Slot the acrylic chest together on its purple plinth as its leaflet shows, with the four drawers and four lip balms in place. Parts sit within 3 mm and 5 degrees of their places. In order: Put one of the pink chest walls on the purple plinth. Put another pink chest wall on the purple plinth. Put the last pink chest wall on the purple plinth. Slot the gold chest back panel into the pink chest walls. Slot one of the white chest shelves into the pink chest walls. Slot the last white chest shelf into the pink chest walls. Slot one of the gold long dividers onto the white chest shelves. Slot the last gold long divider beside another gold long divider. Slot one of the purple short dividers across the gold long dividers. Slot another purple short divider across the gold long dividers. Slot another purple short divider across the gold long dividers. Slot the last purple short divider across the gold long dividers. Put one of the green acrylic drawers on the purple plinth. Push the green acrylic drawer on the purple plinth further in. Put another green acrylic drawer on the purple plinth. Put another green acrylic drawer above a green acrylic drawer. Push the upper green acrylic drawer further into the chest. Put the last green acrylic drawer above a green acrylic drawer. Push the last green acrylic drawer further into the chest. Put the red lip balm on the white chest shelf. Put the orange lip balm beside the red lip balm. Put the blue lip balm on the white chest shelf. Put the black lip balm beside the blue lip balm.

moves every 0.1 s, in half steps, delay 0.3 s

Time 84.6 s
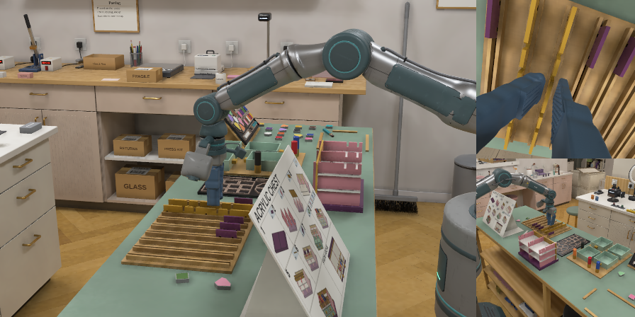C517 R483654634501600499480499402015e563550602

hold
hold
R503498499
R504498500
hold
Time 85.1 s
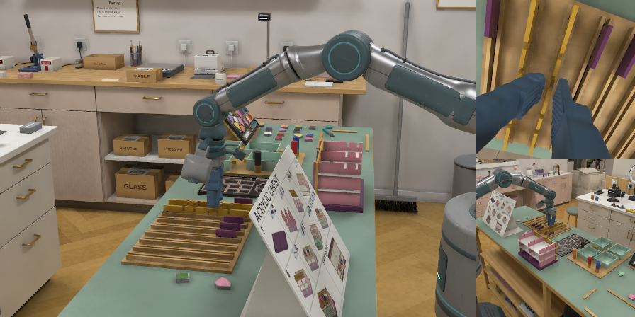C517 R483654635501600499480499402015e563550603

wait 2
R501514498
R503528499502500501500
R502532501
R504524502
R504512502
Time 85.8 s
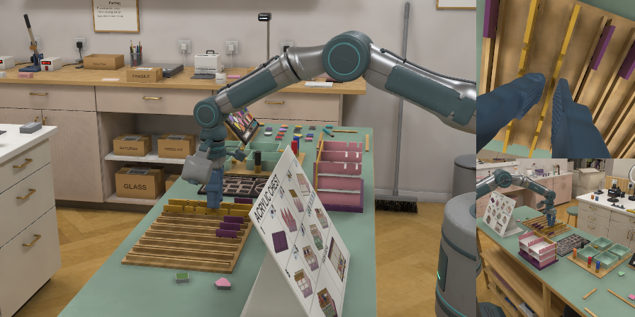C517 R483657635500600499480500402015e563551603

R504502502500500500485
R503498499
hold
hold
R503494499
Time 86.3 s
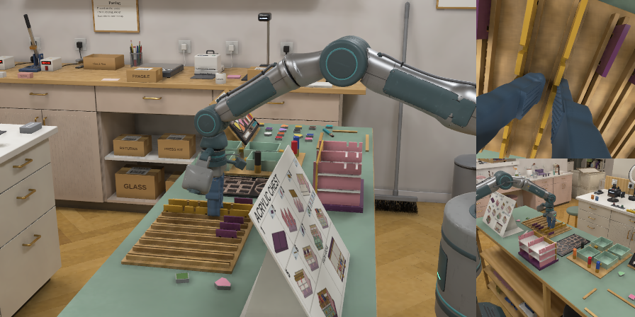C517 R483661635500600500480500402004e562553603

R504472502
R510446502500504500500
R536428513500516500500
R567428523500528500500
R590438534499538502500
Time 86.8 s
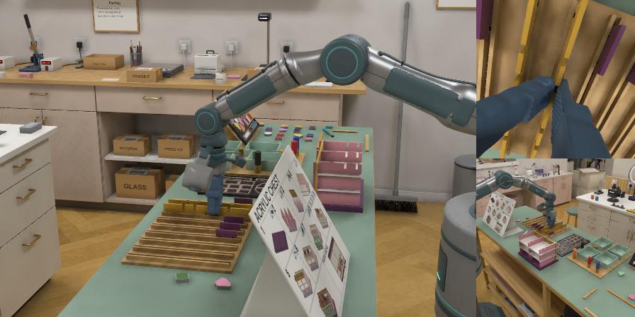C517 R485654636500600500478500402003e564550603

R601450539499544502500
R605458539500546500500
R605458539498546499500
R605460539498546499500
R605460539500546500500
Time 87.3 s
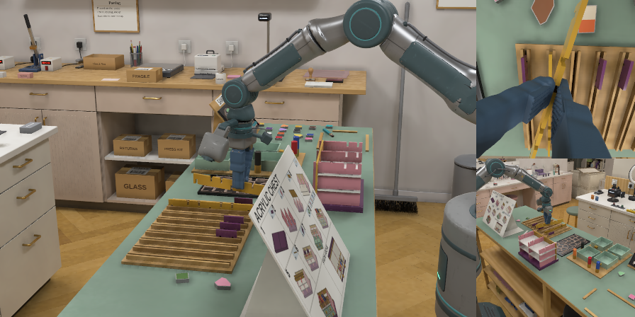C517 R505642644498600500449499414003e579528605

R604458538500546500500
R604458538500546500500
R604458538498546499500
R604458538498546499500
R604458538500546500500
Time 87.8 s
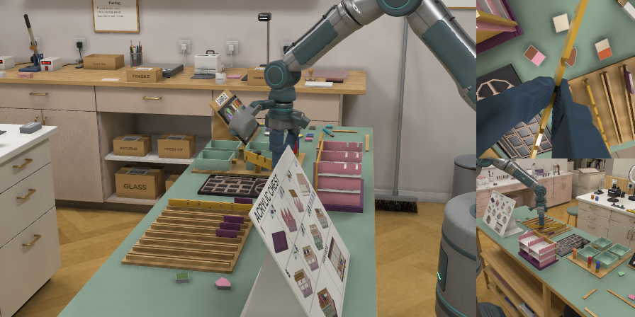C517 R532632653497600499418497442003e597513607

R605460539500546500500
R604460538500546500500
R604460538500546500500
R604462538501546498500
R602470537499546497500
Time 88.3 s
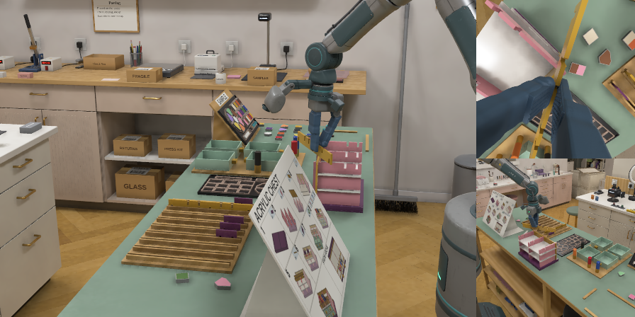C517 R559622663495600499402495480003e615503607

R587500532498538499500
R568532526500528500500
R538548514501516498500
R515544505501508498500
R503526499
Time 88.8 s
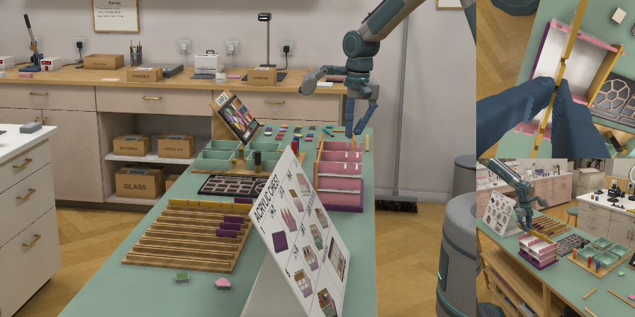C517 R583622673495600500402495517003e626499607

hold
hold
hold
hold
hold
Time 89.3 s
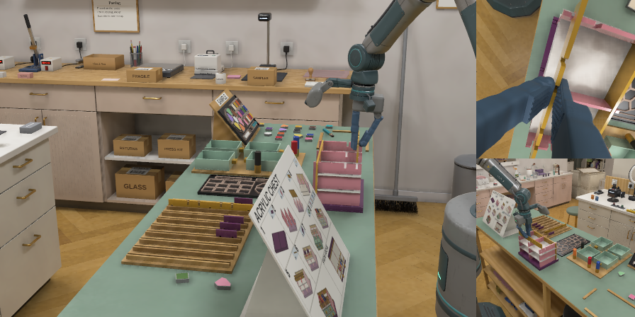C517 R584627673495600500402495519003e624501610

R502496496
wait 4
R499500497
R500506496501500498500
R500508496
R500508496
R501508498
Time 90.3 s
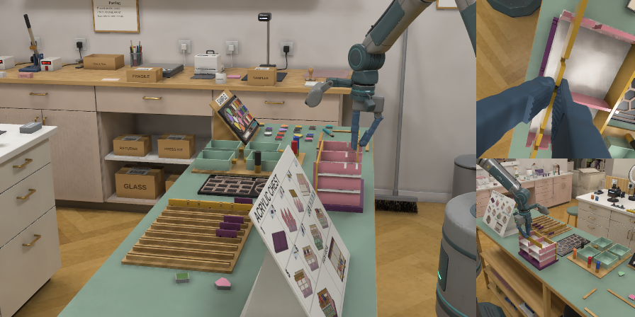C517 R583627673496600500402496519003e624501610

R501510498
R501508498
R502508496
R502508496
R501508498
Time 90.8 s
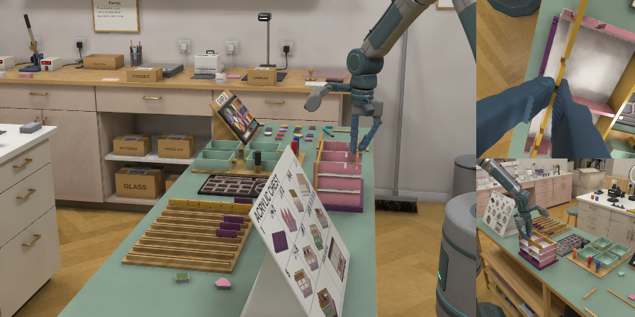C517 R583630673496600501402496519003e623502612

R501508498
R501508498
R502508496
R501508498
R501508498500500500500
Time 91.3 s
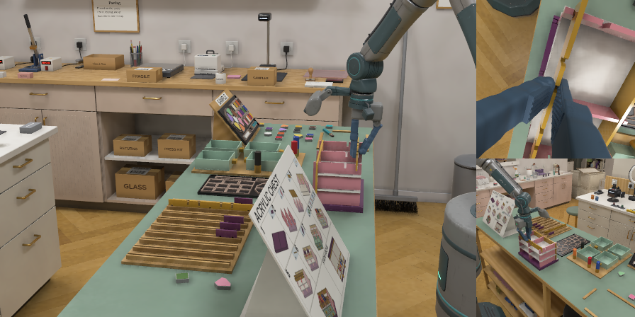C517 R583633673496600501402496519003e622503613

R501508498
hold
hold
hold
R501498498500500500510
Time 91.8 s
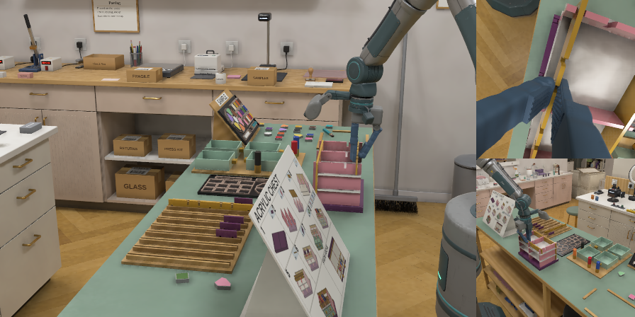C517 R583635673496600500402496519003e621504615

R501498498500500500506
hold
hold
hold
hold
R502494496
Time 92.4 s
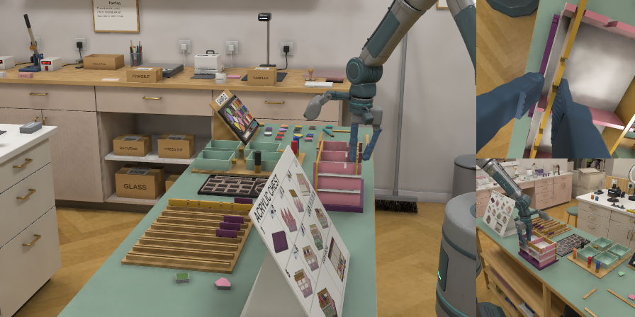C517 R583636673496600500402496519012e621504615

R499478497
R493456497500498500503
R473440492502490501500
R452438484500480500500
R426464474501466498500
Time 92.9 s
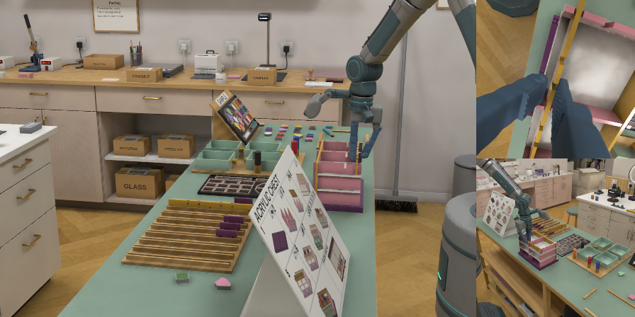C517 R583632673496600500402496519013e622503613

R406496469501456498500
R395518465500450500500
R394520467500450500500
R395518465500450500500
R396516464500450500500
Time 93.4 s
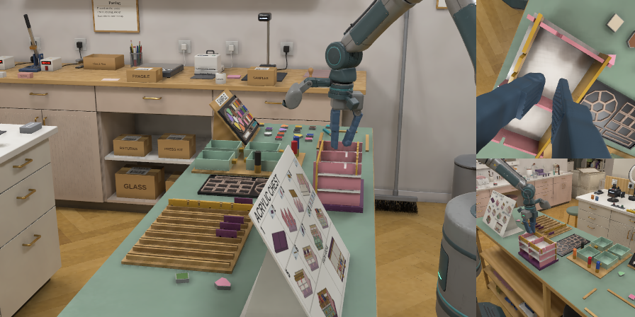C517 R560626667498600500401498484015e614504609

R395516465501450503500
R395518465501450503500
R395518465500450500500
R395518465500452500500
R395518465500452500500
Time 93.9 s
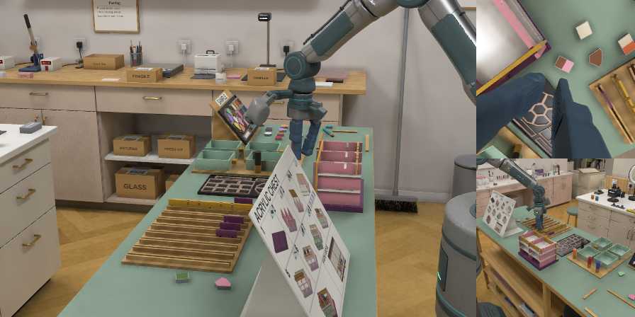C517 R533631659498600500418499443015e598513610

R396516466502450501500
R396516466502450501500
R396518466501452503500
R396526466499454502500
R404536470500456500500
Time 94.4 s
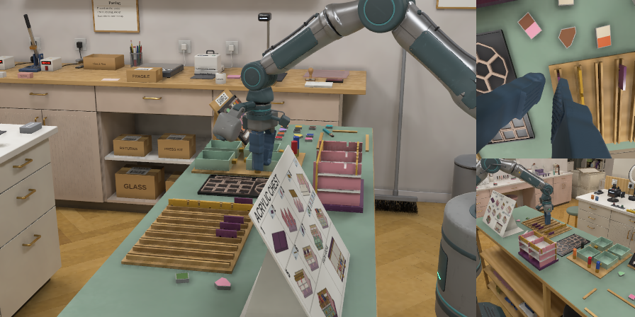C517 R505636651500600500450500413015e581527608

R427554476500466500500
R452564484502476501500
R477558491501488503500
R491544496
R501524498499500502500
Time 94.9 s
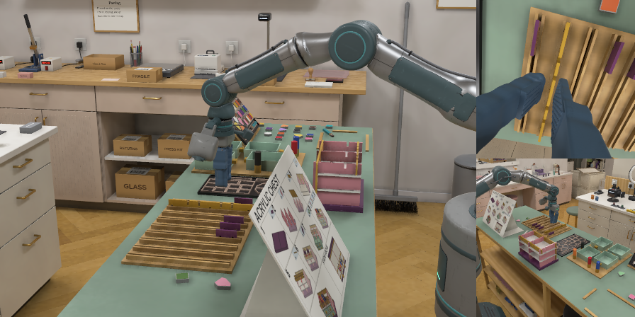C517 R486649645501600500480500402015e566548607

R503508499
hold
hold
hold
hold
